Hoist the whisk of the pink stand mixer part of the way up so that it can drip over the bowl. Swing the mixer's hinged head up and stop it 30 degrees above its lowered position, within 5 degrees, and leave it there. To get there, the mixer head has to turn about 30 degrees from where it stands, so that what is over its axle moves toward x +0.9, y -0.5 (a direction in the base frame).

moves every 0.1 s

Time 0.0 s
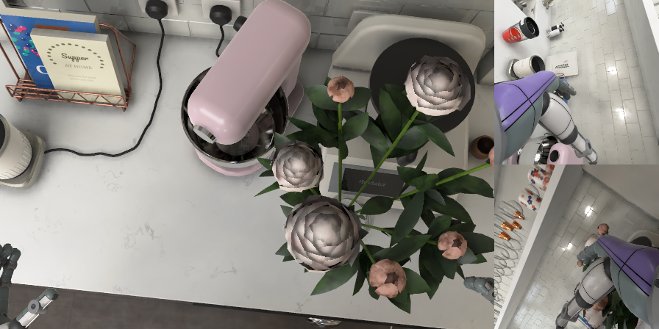C575 R563669243409489539540496592096t515488623i521606624m504606625r487607622e639735183 L427680261547483586576458450096t515512623i521394624m504394625r487393622e389741188

hold
Lt507496501i500497499m500499500
Lt537474501i501491496m500491499r500496499
Lt558443487i503475486m500478495r499487495
Lt550418467i505470479m500461483r497472485
Lt510412453i505470475m500465479r496469480
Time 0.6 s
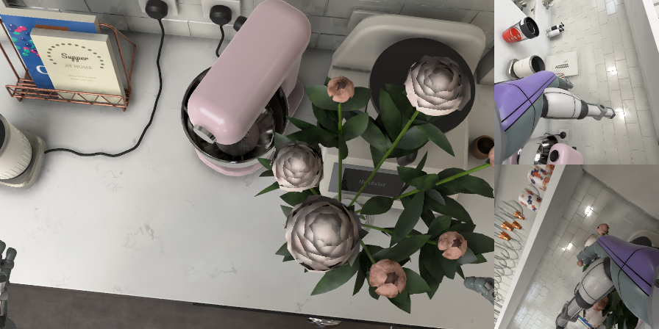C575 R563669243409489539540496592096t515488623i521606624m504606625r487607622e639735183 L427680261547483586576458450074t574460612i524373613m504370620r486379616e389741188

Lt485439464i503484485r496479484
Lt480469481m501491491r498489489
Lt487488493i500497496
Lt493495497
L501502501500501502500
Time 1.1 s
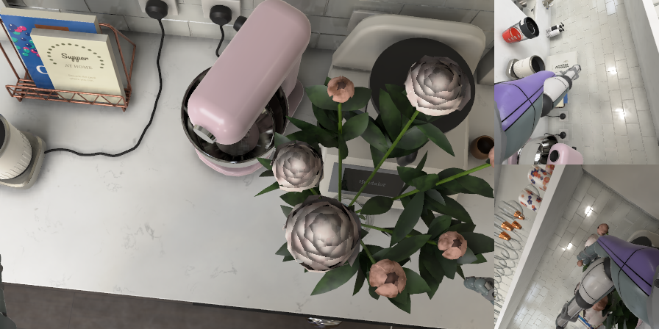C575 R563669243409489539540496592096t515488623i521606624m504606625r487607622e639735183 L427680261547483586576458450030t558397575i526358599m505347602r483355597e389741188

L502506503500503506500i500500499
L503511505500505511500
L504516507500506515500i500499499
L505519508500508517500i500499499
L506520508500508517500
